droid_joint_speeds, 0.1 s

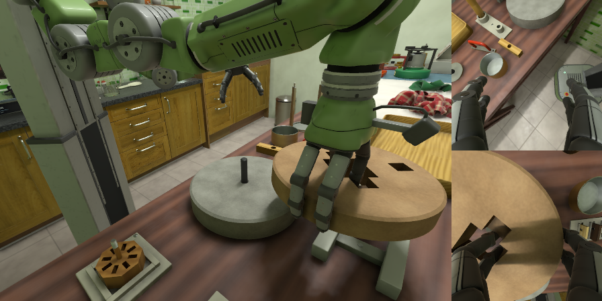R joints 26 32 52 18 134 128 -119, 594 -457 145, 0 -2 -100, -69 -73 1, 90, tips 17 -50 147, 18 56 147, -18 56 147, -18 -50 147. L joints 12 -17 60 81 151 156 119, 480 133 158, 14 -53 -83, -99 -1 -16, 126, tips 18 74 147, 18 -74 147, -18 -74 147, -18 74 147. Torso joints 795. Base. Camera 463 -733 366, -6 89 -45, 100 4 -5

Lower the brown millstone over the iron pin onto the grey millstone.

[-0.02, -0.83, 1.07, -0.01, -0.24, 0.43, -0.83, 0.41, 0.000, 0.000, 0.000, 0.000, 0.000, 0.000, 0.000, 0.000, 0.000, 0.000, 0.000, 0.000, -0.02, 0.02, -0.01, -0.01, 0.00, -0.01, 0.02, 0.00, 0.000, 0.000, 0.000, 0.000, 0.000, 0.000, 0.000, 0.000, 0.000, 0.000, 0.000, 0.000, 0.000, 0.000, 0.000, 0.00]
